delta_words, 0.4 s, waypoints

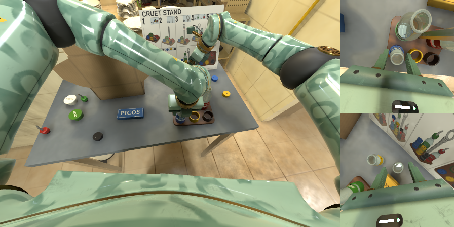R 93 378 506, -37 91 18, 45 0 90, 58. L 47 402 245, -2 98 20, 100 0 7, 46. Base. Camera 470, 0 86 51, 100 0 0

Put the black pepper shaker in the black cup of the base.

R down 35 near 1 tipaway 0 L right 0
